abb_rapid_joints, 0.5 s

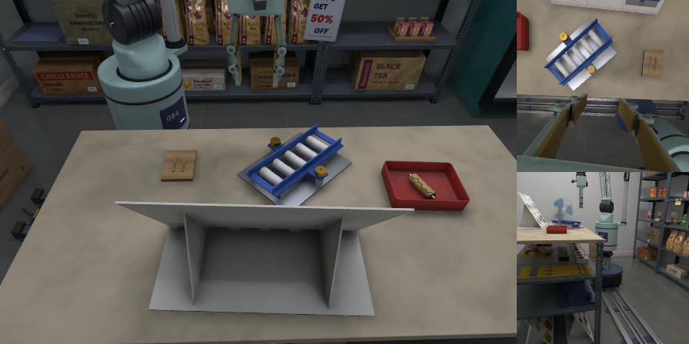R joints 8 11 123 0 46 53, 564 -80 1044, 0 0 -100, -87 -49 0, 80. Torso joints 18. Base. Camera 997 -743 1495, -38 59 -71, 84 55 1
MoveAbsJ [8.5,11.0,122.8,-0.2,46.1,52.6], vmax, fine, tool0;
g_MoveTo 80.4;
Set_torso [18.3];
Set_base [0.0,0.0,0.0];

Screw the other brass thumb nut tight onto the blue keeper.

Stop;
